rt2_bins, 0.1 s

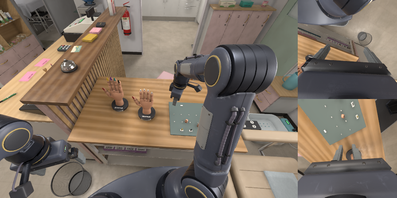R 445 -291 186, 0 0 -100, -75 67 0, 29. L 220 214 292, 0 0 -100, 0 100 0, 110. Camera 46 -21 738, 63 -18 -76, -27 -96 0

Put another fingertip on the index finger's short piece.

0 119 114 111 128 128 116 188 128 128 128 128 128 128 0
